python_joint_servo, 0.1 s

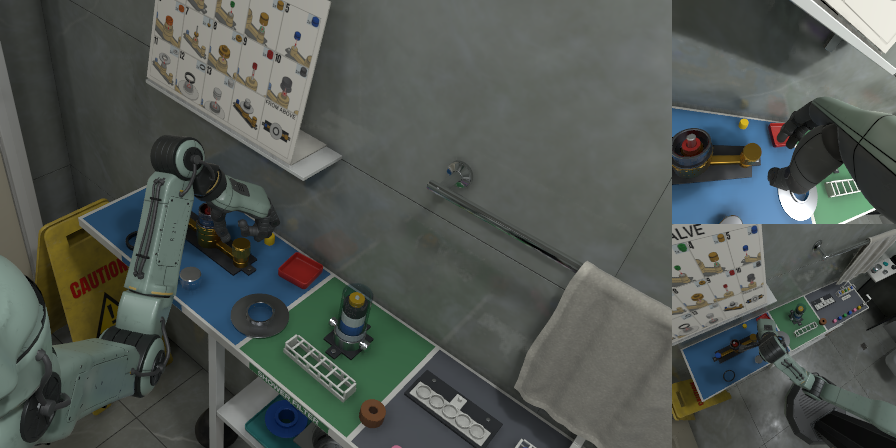R joints -34 37 102 -32 -111 43, 646 277 131, 4 8 -100, 89 -45 0, 44, tips 20 25 148, 31 88 150, 8 88 150, -13 48 80. Torso joints 493. Camera 7 -450 988, 61 47 -64, 68 -72 12
arm.servo_j([-0.596, 0.646, 1.777, -0.559, -1.942, 0.757])
arm.gripper.move(0.044)
arm.move_thumb(0.020, 0.025, 0.148)
arm.move_index(0.031, 0.088, 0.150)
arm.move_middle(0.008, 0.088, 0.150)
arm.move_ring(-0.013, 0.048, 0.080)
torso.move(0.493)

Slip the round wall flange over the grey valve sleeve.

arm.servo_j([-0.505, 0.539, 1.927, -0.451, -1.928, 0.599])
arm.gripper.move(0.045)
arm.move_index(0.031, 0.087, 0.150)
